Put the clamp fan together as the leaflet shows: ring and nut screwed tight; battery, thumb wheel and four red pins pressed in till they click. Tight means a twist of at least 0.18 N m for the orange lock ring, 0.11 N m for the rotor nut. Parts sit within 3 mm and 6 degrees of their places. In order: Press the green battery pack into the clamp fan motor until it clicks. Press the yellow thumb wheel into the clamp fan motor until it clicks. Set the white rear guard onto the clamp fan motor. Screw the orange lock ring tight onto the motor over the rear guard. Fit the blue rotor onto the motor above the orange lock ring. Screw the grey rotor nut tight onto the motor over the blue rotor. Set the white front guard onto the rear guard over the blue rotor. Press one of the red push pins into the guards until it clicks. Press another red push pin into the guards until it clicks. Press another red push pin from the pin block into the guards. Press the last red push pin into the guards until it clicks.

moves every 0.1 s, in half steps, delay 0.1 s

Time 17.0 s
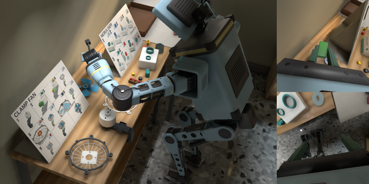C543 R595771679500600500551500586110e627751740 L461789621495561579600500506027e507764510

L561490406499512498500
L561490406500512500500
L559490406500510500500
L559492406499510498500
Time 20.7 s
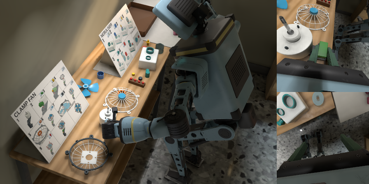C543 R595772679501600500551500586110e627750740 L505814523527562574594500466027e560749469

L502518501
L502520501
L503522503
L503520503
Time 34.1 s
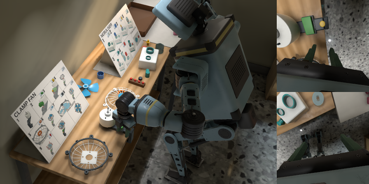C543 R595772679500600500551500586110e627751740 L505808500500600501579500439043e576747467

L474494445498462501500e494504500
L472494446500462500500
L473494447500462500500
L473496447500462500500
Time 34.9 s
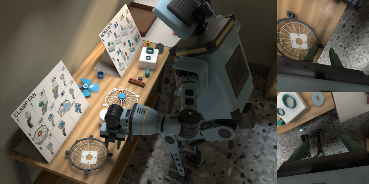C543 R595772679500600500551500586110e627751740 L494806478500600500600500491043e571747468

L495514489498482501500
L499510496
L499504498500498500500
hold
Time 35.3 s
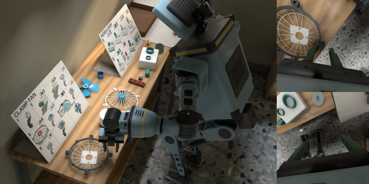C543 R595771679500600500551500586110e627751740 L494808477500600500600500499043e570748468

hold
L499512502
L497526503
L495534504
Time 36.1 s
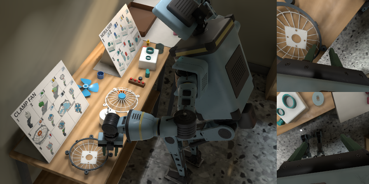C543 R595771679500600500551500586110e627751740 L493818477500600500600500499043e568748468

hold
L500500500
L501500502500500500460
L500500500500500500460
L500500500500500500460
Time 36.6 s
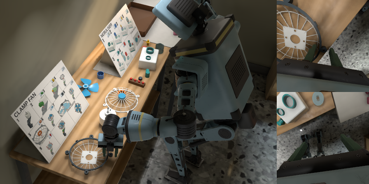C543 R595771679500600500551500586110e627751740 L493818477500600500600500499034e568748468

L500500500500500500473
hold
hold
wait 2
L500484500e504506499
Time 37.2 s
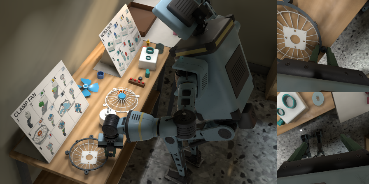C543 R595771679500600500551500586110e627751740 L493818477500600500600500499024e568748468

L501464504500504500500e508506498
L507446517501508502500
L513434530500510500500
L516424543500512500500
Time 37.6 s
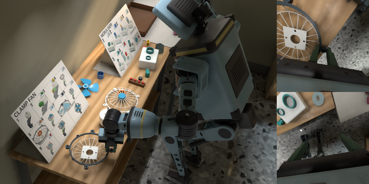C543 R595771679500600500551500586110e627750740 L494808480500600500600500494024e570748468

L518420549500514500500
L521418552500514500500e506496500
L522420554502512499500e498502501
L524428562502514499500e494496502
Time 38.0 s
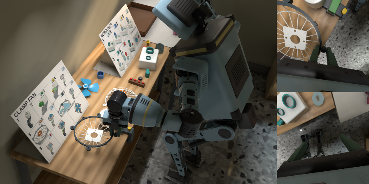C543 R595772679501600500551500586110e627751740 L499790491500600499599500484024e572746468

L526438570502514499500e493478504
L531458581500514500500e493476504
L533476586500514500500e495472504
L533490586502514499500e487478506
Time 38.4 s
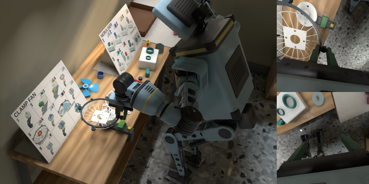C543 R595771679500600500551500586110e627751740 L505781508500600499596500473024e570741469

L531498579502512499500e480494504
L522508554502510499500
L511516530502508499500
L504512513
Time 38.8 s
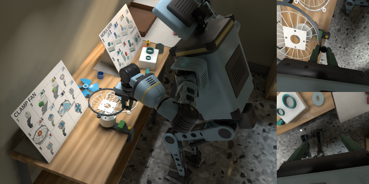C543 R595771679500600500551500586110e627751740 L510782520500600499594500466024e567741469

hold
hold
hold
L502514499501500502500
L501530498
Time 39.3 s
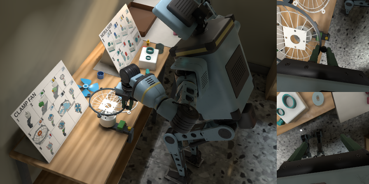C543 R595771679500600500551500586110e627751740 L510783521500600500594500465024e567741469

L501542498
L499546498
L500538500
L500528500
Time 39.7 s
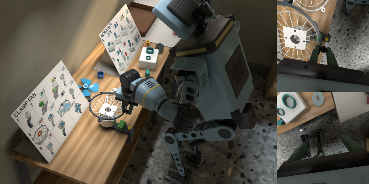C543 R595771679500600500551500586110e627751740 L511792520500600500594500465024e568740469

L500520500
L500516500
L500516500
L500514500
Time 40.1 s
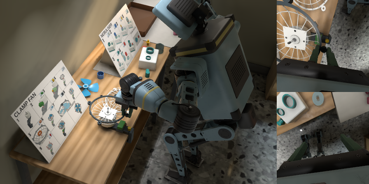C543 R595771679500600500551500586110e627751740 L511796520500600500594500465024e569740469

L500508500
hold
hold
hold
L500500500499500498511
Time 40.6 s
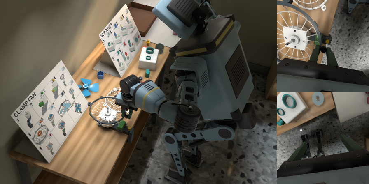C543 R595771679500600500551500586110e627751740 L511798520499600500594501465024e569740469

hold
hold
hold
L500496500
L500480500e501508498
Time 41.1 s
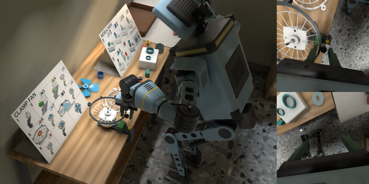C543 R595771679500600500551500586110e627751740 L511798520500600500594500465035e568740469

L501464504500498500523
L497464528500486500500
L492474554500474500500
L489488578500468500500
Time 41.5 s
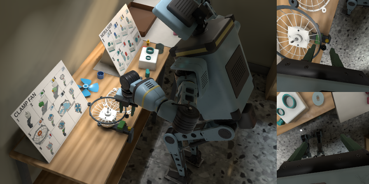C543 R595771679500600500551500586110e627751740 L510791524500600500596500472058e563741470

L489498593502468499500
L490504598501468498500
L488504599499466498500
L488506599500466500500
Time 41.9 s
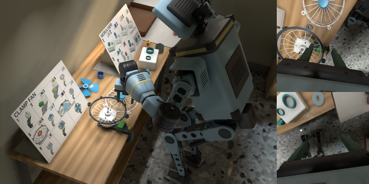C543 R595771679500600500551500586110e627751740 L508790544500600500600500496058e539749478

L488512599500466500500
L489526593500464500500
L489540586500464500500e427548573
L492550575500468500500e447536561
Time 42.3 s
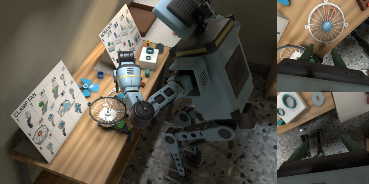C543 R595771679500600500551500586110e627751740 L505795564500600499598500522058e519762494

L493552562501472502500e462534550
L495546541501478502500
L497536519502484499500
L500520506502492499500
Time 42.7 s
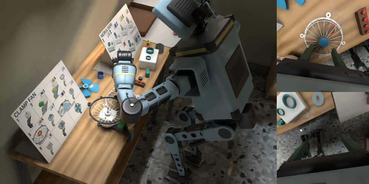C543 R595771679500600500551500586110e627751740 L504805576500600499592500540058e513768501

hold
hold
hold
L501514498
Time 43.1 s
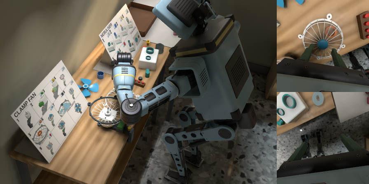C543 R595771679500600500551500586110e627751740 L504806576500600500591500542058e514768501

L503528497
L503536497500502500500
L501534498
L500530500
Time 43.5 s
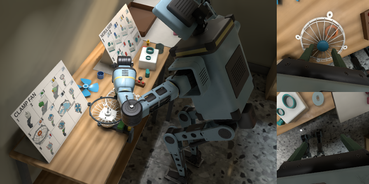C543 R595771679500600500551500586110e627751740 L504813576500600500591500542058e515770500

L500524500
L500514500
hold
hold
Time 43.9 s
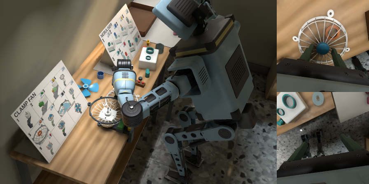C543 R595771679500600500551500586110e627751740 L504816575500600500591500542058e515771500

L500500500500500500460
L500500500500500500460
L500500500500500500460
L500500500500500500460
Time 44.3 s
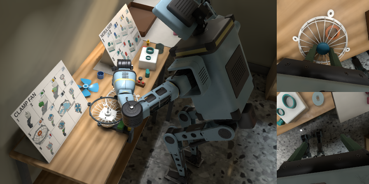C543 R595771679500600500551500586110e627751740 L504816576500600500591500542039e515771500

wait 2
L500484500
L501468502
L499454513500492500500
L498442521500486500500
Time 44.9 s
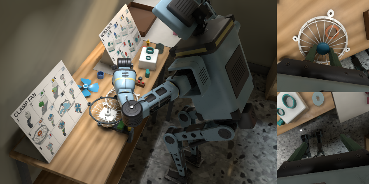C543 R595771679500600500551500586110e627751740 L504812576500600500591500542039e514770501

L499424525500480500500e472484535
L500410521500474500500e472460535
L494402514500470500500e477440527
L484404511499470498500e482430524
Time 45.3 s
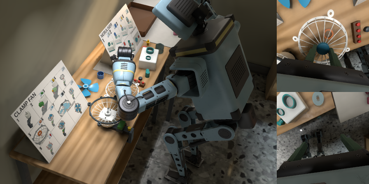C543 R595771679500600500551500586110e627751740 L504795580500600500582500557039e509762508

L462426519499472498500e483436528
L444450528500474500500e484444532
L445472526501478502500e487460529
L458486520501486502500e492472517
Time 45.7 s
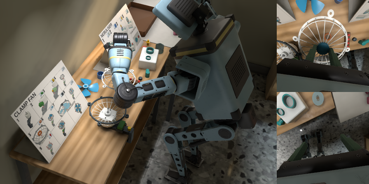C543 R595771679500600500551500586110e627751740 L495780585501600500569500573039e505750514

L478496510
hold
hold
hold
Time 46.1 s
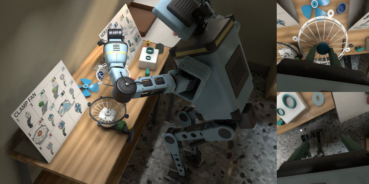C543 R595771679500600500551500586110e627751740 L491779587500600500566500575039e505748515

hold
B500502501
B500505503
B499509505
B499512506
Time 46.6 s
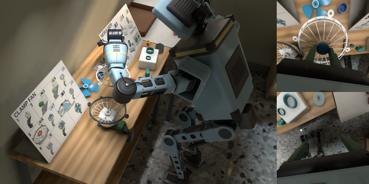C543 R594772677500600500550500586110e625751739 L490779584500600500565500576039e505749512

L499500498 B499515508
B498519510
B498522512
B498524513
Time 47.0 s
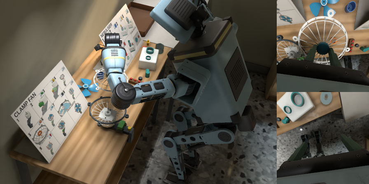C543 R588772669500600500548500588110e617751731 L487779573500600500563500578039e504749501

B498527515
B497530516
B497532517
B497533518
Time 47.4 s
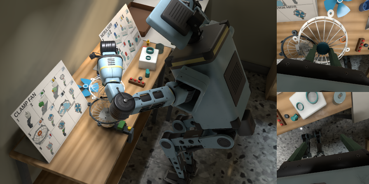C543 R579771655500600500544500590110e606751719 L483780555500600500559500581039e503749484

B497535519
B497537520
B497538521
B496539521
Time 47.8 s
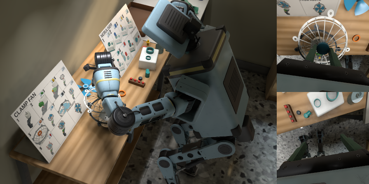C543 R569771638501600500538500592110e591751703 L479780531500600500554500584039e503749462

B496539521
B496539521
L500500500500498500500 B497539521
B497538521
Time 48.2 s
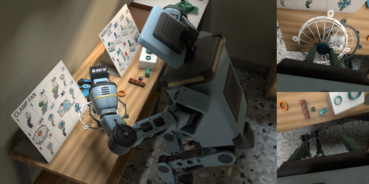C543 R559771618500600500532500595110e577751685 L476779506500600500548500588039e505749439

B497537520
B496536520
B497535519
B497533518
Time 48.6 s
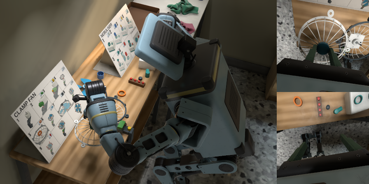C543 R551771599500600500526500596110e565751667 L475780483500600500543500590039e508749417

B497531517
B497529516
B498527514
B498524512
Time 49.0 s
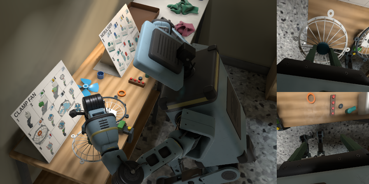C543 R546771584500600500522500598110e557751652 L475780464500600500538500592039e511749400

B498520511
B499517510
B499514508
B499511506
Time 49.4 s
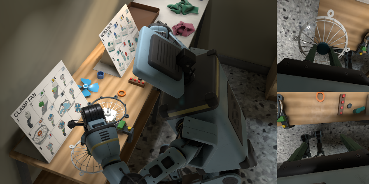C543 R543771574500600500519500598110e551751643 L476780452500600500535500593039e513749389

B499508504
hold
hold
hold
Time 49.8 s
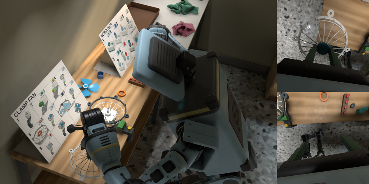C543 R542771572500600500518500598110e550751640 L476780449500600500535500594039e514749387

hold
hold
R496504501500494500500
R493508504500486500460e508502506
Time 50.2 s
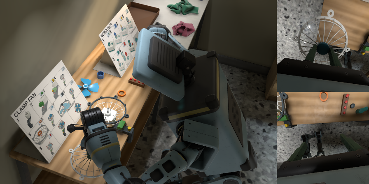C543 R542772572500600500516500599110e550751641 L476780449500600500535500594039e514749387

R489512505500476500460e515494508
R485516506500468500460e517496510
R481518507500464500500e517496510
R482520509500462500500e521488509
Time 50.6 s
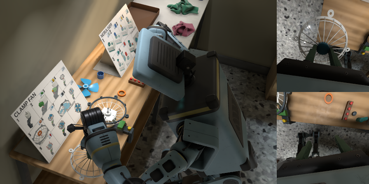C543 R538775574501600500494500600064e554750643 L476780449500600500535500594039e514748387

R482518509500462500500e521484509
R482518509501462502500e519486507
R482520509501462502500e514498506
R480520510500462500500
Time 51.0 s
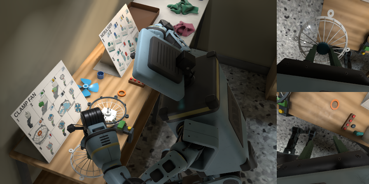C543 R534779575500600500466500594064e558748644 L476779449500600500535500594039e514748387

R479520508500464500500
R481520507500464500500
R481520507500462500500
R482518509500462500500
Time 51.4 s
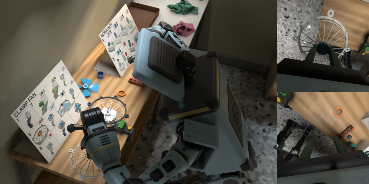C543 R530784577501600500441500581064e558752645 L476780449500600500535500594039e514748387

R482518509501462502500
R482520509501462502500
R481520507500462500500
R481520507502462499500
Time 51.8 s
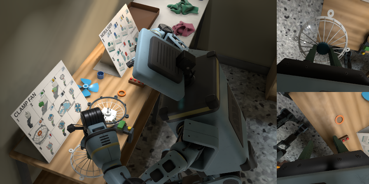C543 R526788579500600500421500561064e558756645 L476780449500600500535500594039e514748387

R481520507502462499500
R482520509500462500500
R480520510498462501500
R482520509500464500500
